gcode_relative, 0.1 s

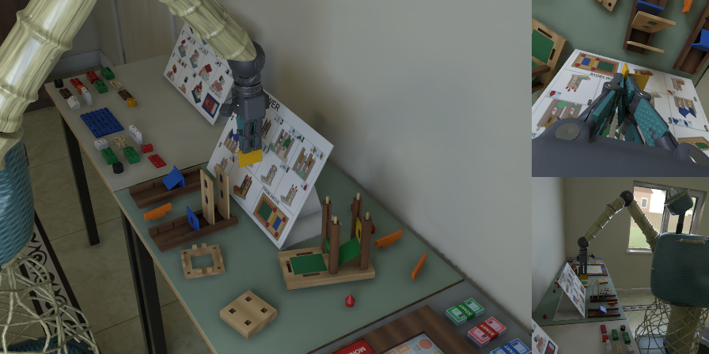R 719 -81 229, 0 -2 -100, -8 100 -2, 4. Base. Camera 217 -1400 1140, 31 75 -58, 92 -39 -2

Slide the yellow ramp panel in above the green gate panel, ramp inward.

G91 G1 X4.4 Y-14.4 Z4.9 A0.1 B0.0 C-6.6 S0.0
